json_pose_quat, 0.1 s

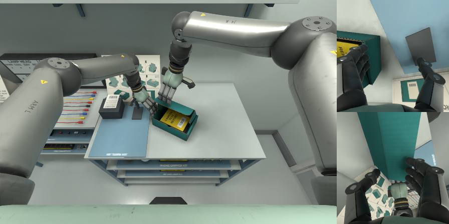R 591 -4 1092, -2 17 -99, -87 48 10, 56, tips 0 -38 145, 23 36 147, 0 36 147, -23 36 147. L 640 134 929, -12 -19 -98, 48 85 -22, 108, tips 0 64 145, 23 -61 147, 0 -62 147, -23 -62 146. Base. Head 0 52. Camera 128 0 1559, 61 0 -79, 0 -100 0
{"right": {"position": [0.591, -0.004, 1.092], "rotation": [0.035, -0.504, 0.859, 0.078], "gripper": 0.056, "thumb": [0.000, -0.038, 0.145], "index": [0.023, 0.036, 0.147], "middle": [0.000, 0.036, 0.147], "ring": [-0.023, 0.036, 0.147]}, "left": {"position": [0.640, 0.134, 0.929], "rotation": [0.034, -0.255, -0.961, 0.106], "gripper": 0.108, "thumb": [0.000, 0.064, 0.145], "index": [0.023, -0.061, 0.147], "middle": [0.000, -0.062, 0.147], "ring": [-0.023, -0.062, 0.146]}, "base": [0.000, 0.000, 0.000], "head": [0.000, 0.908]}

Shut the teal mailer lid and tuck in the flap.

{"right": {"position": [0.590, -0.003, 1.086], "rotation": [0.032, -0.507, 0.857, 0.084], "middle": [0.000, 0.036, 0.146], "ring": [-0.023, 0.036, 0.146]}, "left": {"position": [0.639, 0.135, 0.915], "rotation": [0.026, -0.255, -0.963, 0.078], "gripper": 0.105, "index": [0.023, -0.044, 0.150], "middle": [0.000, -0.058, 0.147], "ring": [-0.023, -0.059, 0.147]}}
